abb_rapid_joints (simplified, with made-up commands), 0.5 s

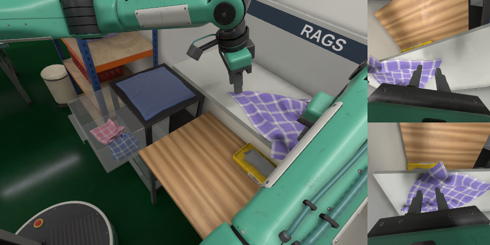R joints 80 22 -43 53 56 -96 -6, 841 -267 1267, 31 15 -94, -43 90 0, 31. L joints 88 0 -66 52 62 -89 31, 796 -44 1263, 34 -10 -93, 29 96 0, 32. Torso joints 802. Base. Camera 464 -349 1575, 34 56 -76, 90 -42 9
T_ROB_R: MoveAbsJ [80.2,21.8,-42.8,52.7,55.6,-96.1,-6.5], v10, fine, tool0;
T_ROB_R: g_MoveTo 31.0;
T_ROB_L: MoveAbsJ [88.1,0.3,-66.1,52.2,62.1,-89.4,30.5], v10, fine, tool0;
T_ROB_L: g_MoveTo 32.3;
Set_torso [801.6];
Set_base [0.0,0.0,0.0];

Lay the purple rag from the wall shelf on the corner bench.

T_ROB_R: MoveAbsJ [77.5,24.0,-44.0,61.3,55.7,-99.5,4.0], v80, fine, tool0;
T_ROB_R: g_MoveTo 55.0;
T_ROB_L: MoveAbsJ [87.9,-1.3,-66.5,47.7,61.4,-87.7,29.5], v40, fine, tool0;
Set_torso [800.3];
